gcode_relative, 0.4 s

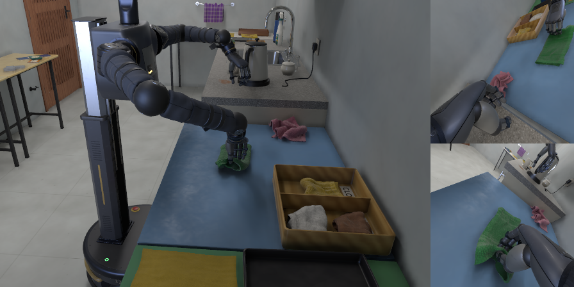R 473 -193 52, -1 1 -100, -1 100 1, 1, tips 17 43 121, 21 60 125, 4 59 124, -13 55 122, -28 58 110. L 448 302 213, 0 0 -100, -86 51 0, 30, tips 15 -25 124, 21 -69 125, 4 -70 125, -13 -70 122, -28 -71 109. Base. Camera 558 -1333 670, -11 89 -43, 99 14 2

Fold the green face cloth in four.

T1 G91 G1 X-0.1 Y5.4 Z8.4 A-4.9 B-0.3 C0.0 S0.0
T1 M100 (thumb) -0.8 1.1 -0.8
T1 M100 (index) -0.7 -1.3 -0.9
T1 M100 (middle) -0.1 -1.1 -0.5
T1 M100 (ring) 0.0 -0.9 0.0
T1 M100 (little) -0.1 -1.6 0.0
T2 G91 G1 X0.0 Y0.0 Z0.0 A0.0 B0.0 C0.0 S29.9
